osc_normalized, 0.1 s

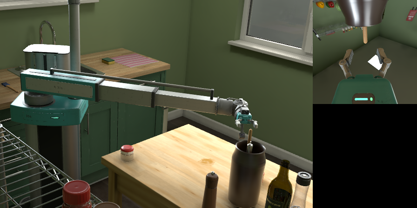R 467 976 292, 100 0 4, 0 100 -1, 56. Camera 2048 610 1004, -93 -1 -37, -3 100 5

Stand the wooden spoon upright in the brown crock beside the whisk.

[-0.074, -0.005, 0.000, 0.000, 0.000, 0.000, -1.00]
